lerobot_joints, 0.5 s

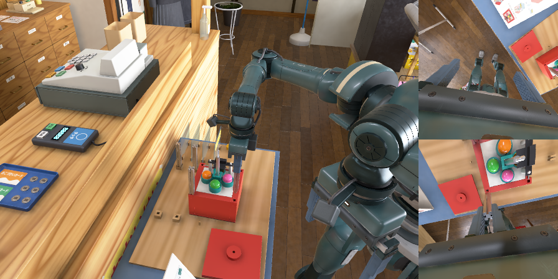R joints 73 76 -72 127 -93 94 -92, 348 -308 254, 0 -1 -100, -61 -79 0, 15. L joints 112 30 -82 99 -68 105 -106, 406 94 448, 0 0 -100, 0 -100 0, 110. Torso joints 491. Base. Camera 717 275 876, -34 -72 -61, -91 42 1
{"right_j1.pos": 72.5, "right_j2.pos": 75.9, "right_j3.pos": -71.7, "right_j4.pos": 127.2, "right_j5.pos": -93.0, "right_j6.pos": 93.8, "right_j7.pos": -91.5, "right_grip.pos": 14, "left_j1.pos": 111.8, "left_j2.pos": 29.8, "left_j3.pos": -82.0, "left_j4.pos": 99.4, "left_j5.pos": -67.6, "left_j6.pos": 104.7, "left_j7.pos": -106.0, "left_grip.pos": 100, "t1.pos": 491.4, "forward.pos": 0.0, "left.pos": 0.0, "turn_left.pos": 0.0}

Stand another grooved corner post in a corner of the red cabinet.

{"right_j1.pos": 69.6, "right_j2.pos": 75.8, "right_j3.pos": -73.4, "right_j4.pos": 127.0, "right_j5.pos": -96.4, "right_j6.pos": 90.4, "right_j7.pos": -91.7, "right_grip.pos": 0, "left_j1.pos": 111.8, "left_j2.pos": 29.8, "left_j3.pos": -82.0, "left_j4.pos": 99.4, "left_j5.pos": -67.6, "left_j6.pos": 104.7, "left_j7.pos": -106.0, "left_grip.pos": 100, "t1.pos": 491.4, "forward.pos": 0.0, "left.pos": -0.1, "turn_left.pos": 0.0}
